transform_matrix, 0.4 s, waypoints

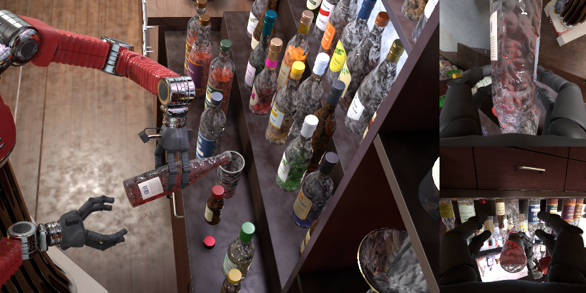R 357 203 920, 44 87 -23, -89 46 0, 85, tips 18 -50 147, 18 50 147, -18 50 147, -18 -50 147. L 431 342 1037, 33 -43 -84, -76 41 -50, 66, tips 18 42 146, 18 -39 146, -18 -36 146, -18 39 146. Camera 886 -250 2188, -29 53 -80, 79 60 11
right matrix: -0.104 -0.890 0.445 0.357 -0.202 0.457 0.866 0.203 -0.974 0.000 -0.227 0.920; gripper: 0.085; thumb: 0.018 -0.050 0.147; index: 0.018 0.050 0.147; middle: -0.018 0.050 0.147; ring: -0.018 -0.050 0.147
left matrix: -0.556 -0.765 0.326 0.431 -0.808 0.405 -0.428 0.342 0.195 -0.501 -0.843 1.037; gripper: 0.066; thumb: 0.018 0.042 0.146; index: 0.018 -0.039 0.146; middle: -0.018 -0.036 0.146; ring: -0.018 0.039 0.146

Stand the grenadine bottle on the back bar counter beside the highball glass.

right matrix: -0.103 -0.890 0.445 0.356 -0.201 0.457 0.867 0.203 -0.974 0.000 -0.226 0.920; thumb: 0.018 -0.051 0.147; index: 0.018 0.051 0.147; middle: -0.018 0.051 0.147; ring: -0.018 -0.051 0.147
left matrix: -0.561 -0.698 0.445 0.430 -0.818 0.548 -0.172 0.344 -0.124 -0.461 -0.879 1.003; gripper: 0.051; thumb: 0.018 0.003 0.134; index: 0.018 0.015 0.123; middle: -0.018 0.016 0.123; ring: -0.018 -0.015 0.122
